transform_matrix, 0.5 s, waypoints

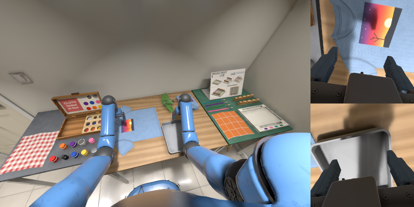R 556 -300 133, 0 0 -100, 0 -100 0, 94. L 607 192 150, 0 0 -100, 0 -100 0, 94. Base. Camera 108 -14 845, 67 -12 -74, -18 -98 0
right matrix: 1.000 0.000 0.000 0.556 0.000 -1.000 0.000 -0.300 0.000 0.000 -1.000 0.133; gripper: 0.094
left matrix: 1.000 0.000 0.000 0.607 0.000 -1.000 0.000 0.192 0.000 0.000 -1.000 0.150; gripper: 0.094
base: 0.000 0.000 0.000

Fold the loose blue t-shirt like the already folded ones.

base: 0.062 -0.039 0.016
